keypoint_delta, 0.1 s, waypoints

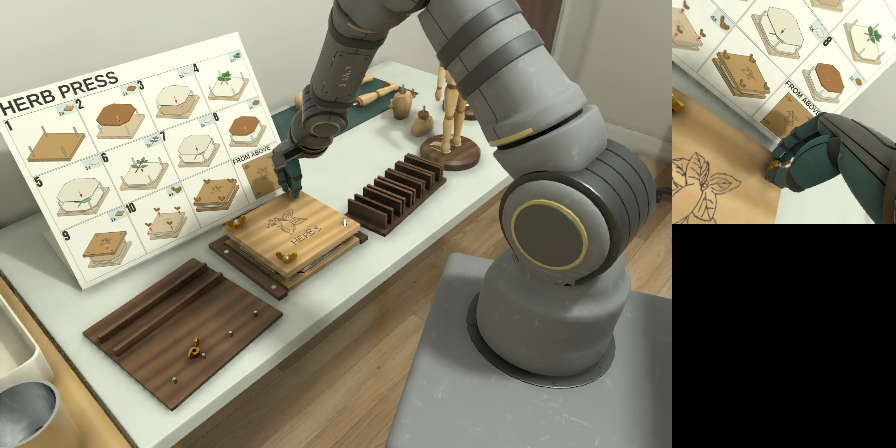R -91 527 783, 0 100 -1, -54 1 84, 14, tips 12 26 105, 17 52 106, 4 54 106. Base. Camera 586, -2 61 79, 100 2 0

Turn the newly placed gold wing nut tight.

R499499501494499502507499499t501501500i500500500m500498500 B500500500
